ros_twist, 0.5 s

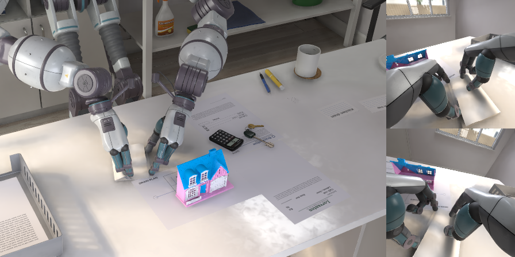R 906 -256 22, 7 27 -96, 94 -33 -2, 17, tips 21 32 153, 23 84 155, 9 54 93. L 904 -182 20, -16 -45 -88, -94 34 0, 52, tips 22 -8 153, 21 -108 155, 8 -54 93. Camera 2104 -780 1106, -69 42 -59, 49 87 5

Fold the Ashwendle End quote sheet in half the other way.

right_twist: {linear: {x: -0.004, y: -0.013, z: -0.021}, angular: {x: 0.00, y: 0.00, z: 0.00}}
right_gripper: {position: 0.017}
right_thumb: {thumb_x: 0.000, thumb_y: 0.000, thumb_z: 0.000}
right_index: {index_x: 0.000, index_y: 0.000, index_z: 0.000}
right_middle: {middle_x: 0.000, middle_y: 0.000, middle_z: 0.000}
left_twist: {linear: {x: 0.000, y: 0.000, z: 0.000}, angular: {x: 0.00, y: 0.00, z: 0.00}}
left_gripper: {position: 0.053}
left_thumb: {thumb_x: 0.002, thumb_y: -0.004, thumb_z: 0.000}
left_index: {index_x: 0.000, index_y: 0.000, index_z: 0.000}
left_middle: {middle_x: 0.000, middle_y: 0.000, middle_z: 0.000}
